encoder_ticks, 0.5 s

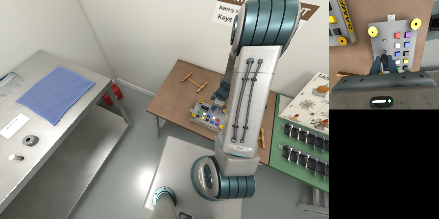R joints -21 37 -21 127 36 21 67, 453 22 88, 0 0 -100, -99 12 0, 21. Torso joints 573. Base. Camera -16 172 786, 45 16 -88, 33 -94 0
1807,2468,1810,3494,2455,2291,2814,21,573,0,0,2048

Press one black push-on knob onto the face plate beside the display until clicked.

1839,2478,1830,3503,2465,2269,2786,0,573,0,0,2048
